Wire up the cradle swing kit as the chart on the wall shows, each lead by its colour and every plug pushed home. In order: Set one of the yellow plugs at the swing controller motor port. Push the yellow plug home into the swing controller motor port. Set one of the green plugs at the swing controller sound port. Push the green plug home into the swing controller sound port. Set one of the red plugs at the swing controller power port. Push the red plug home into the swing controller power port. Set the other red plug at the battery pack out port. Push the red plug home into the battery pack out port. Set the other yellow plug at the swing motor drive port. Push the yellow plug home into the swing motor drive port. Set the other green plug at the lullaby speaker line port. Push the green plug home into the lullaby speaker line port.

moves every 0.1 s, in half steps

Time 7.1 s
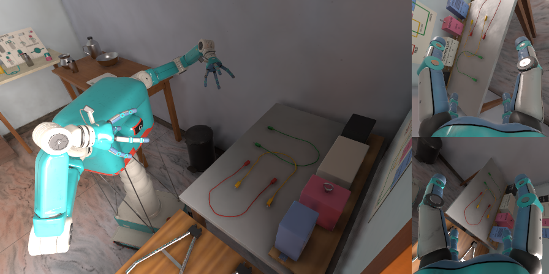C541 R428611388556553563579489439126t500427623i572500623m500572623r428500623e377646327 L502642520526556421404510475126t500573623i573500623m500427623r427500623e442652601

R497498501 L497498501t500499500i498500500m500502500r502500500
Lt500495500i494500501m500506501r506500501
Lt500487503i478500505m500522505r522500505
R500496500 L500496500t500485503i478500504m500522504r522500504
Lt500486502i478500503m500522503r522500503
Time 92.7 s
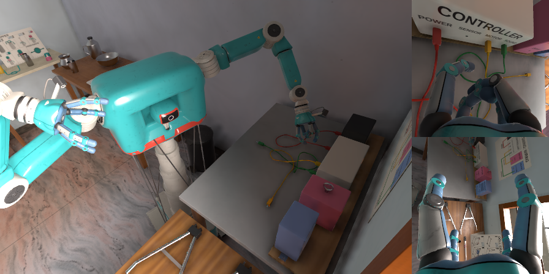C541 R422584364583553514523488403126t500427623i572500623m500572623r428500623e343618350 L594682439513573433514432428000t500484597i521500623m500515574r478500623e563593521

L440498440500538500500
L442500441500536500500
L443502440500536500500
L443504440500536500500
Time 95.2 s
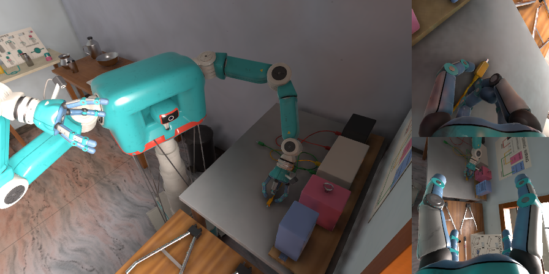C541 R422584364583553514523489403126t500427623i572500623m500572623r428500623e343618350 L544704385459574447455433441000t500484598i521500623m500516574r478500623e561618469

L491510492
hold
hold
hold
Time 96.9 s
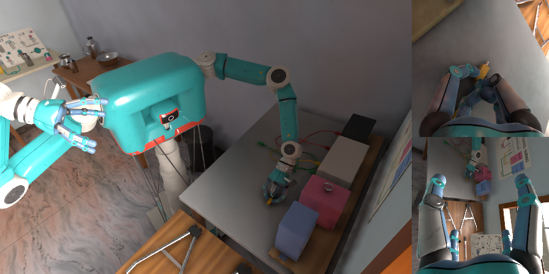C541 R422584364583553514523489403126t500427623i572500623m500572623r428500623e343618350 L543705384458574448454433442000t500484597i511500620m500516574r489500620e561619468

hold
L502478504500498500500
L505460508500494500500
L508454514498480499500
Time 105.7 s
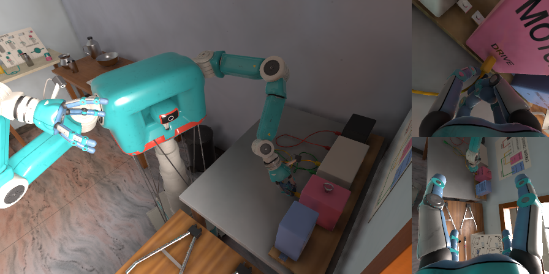C541 R421584364584553514523488403126t500427623i572500623m500572623r428500623e343618350 L563696385550575456557434451000t500484597i508500623m500515574r492500624e553603455

Li506500500r491500500
Li509500500r491500500
Li509500500r491500499
Li509500500r490500501
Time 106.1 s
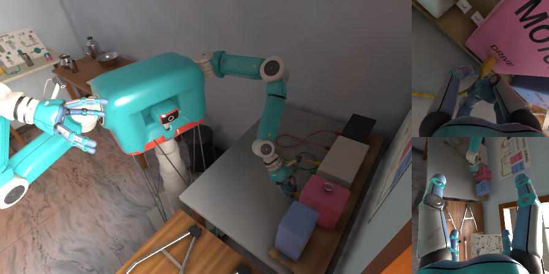C541 R422584364584553514523489403126t500427623i572500623m500572623r428500623e343618350 L564696385551574456556433452000t500484597i513500622m500515574r484500623e553603455

Li510500500r494500501
Li508500501
Li505500502
Li501500501
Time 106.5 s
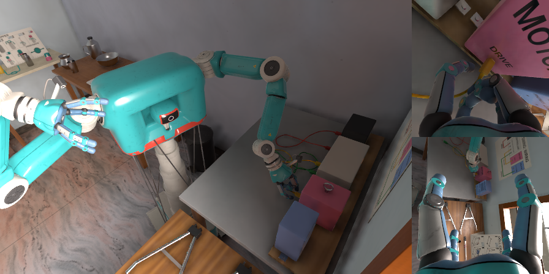C541 R422584364583553514523489403126t500427623i572500623m500572623r428500623e343618350 L564696385551574456556433452000t500484597i522500623m500516573r478500624e553603455

hold
hold
L491482515500502500500e501480505
L484466530500506500500
L486462543500520500500
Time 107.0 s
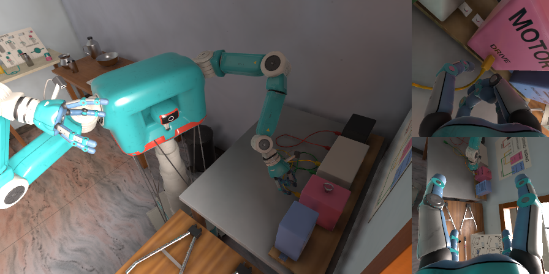C541 R422584363584553514523489403126t500427623i572500623m500572623r428500623e343618350 L562692388549574454554433449000t500484597i522500623m500516573r478500624e554599457

L491468550500534500500
L494474552502544501500
L495480551502550501500e536482587
L496484549502552501500e535494593
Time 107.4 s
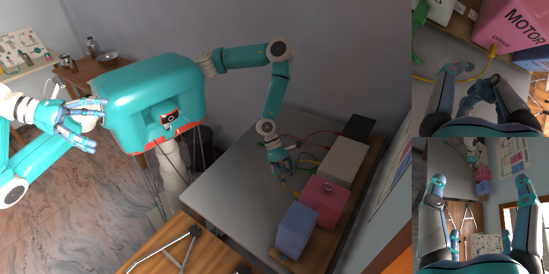C541 R422584363584553514523489403126t500427623i572500623m500572623r428500623e343618350 L560687399531575442535434433000t500484597i521500623m500516573r478500624e561593472

L500486547502554501500
L502488543502554501500
L500490542502554501500
L501492540502554501500
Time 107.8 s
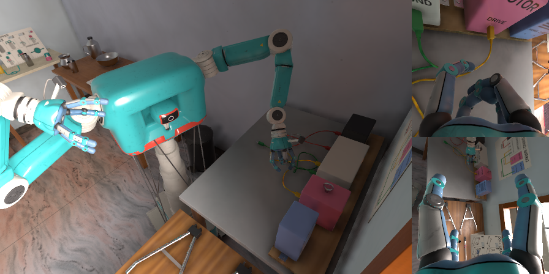C541 R422584364584553514523489403126t500427623i572500623m500572623r428500623e343618350 L560686408505576435506435424000t500484598i521500623m500516573r478500624e565591488

L502492539500554500500
L502492539500554500500
L501496540502554501500
L502496539503554499500
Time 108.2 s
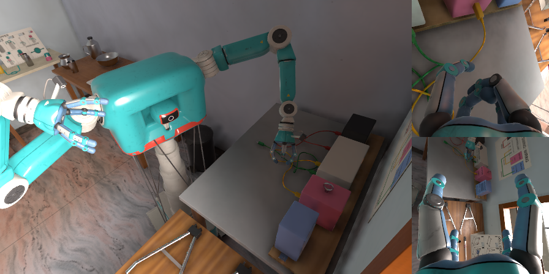C541 R422584364584553514523489403126t500427623i572500623m500572623r428500623e343618350 L560685417480576439475436428000t500484597i521500623m500516573r478500624e565590497

L502496539503554499500e504512521
L501494538502554501500e505520522
L502496539502554501500e506524513
L502498536501554498500
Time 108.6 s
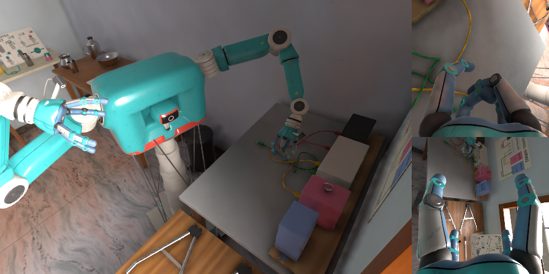C541 R422584364583553514523489403126t500427623i572500623m500572623r428500623e343618350 L560685425458577453448437443000t500484597i521500623m500516573r478500624e566593501

L500498535501554498500
L499498532501556498500
L500500535501556498500
L500500535501554498500
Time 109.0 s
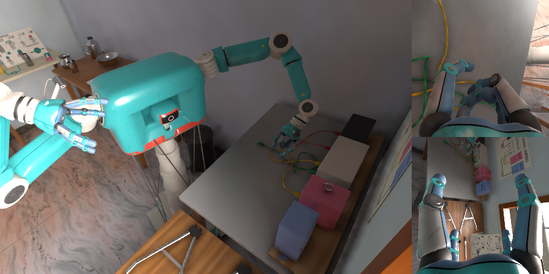C541 R422584364584553514523489403126t500427623i572500623m500572623r428500623e343618350 L560685433444578474428438468000t500484597i521500623m500516573r478500624e567596498

L498502534501554498500
L498502534501554498500e499506471
L497502536501554498500e497500470
L497502536499554497500
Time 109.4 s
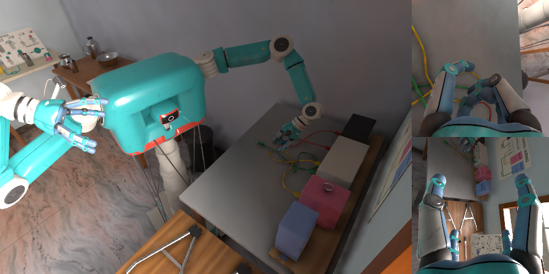C541 R422584364583553514523489403126t500427623i572500623m500572623r428500623e343618350 L559686441439579498421439499000t500484597i521500623m500516573r478500624e567597493

L497504536499554497500
L496506537501554498500e500512488
L496506537501554498500e501514494
L493510538499552497500e501508491
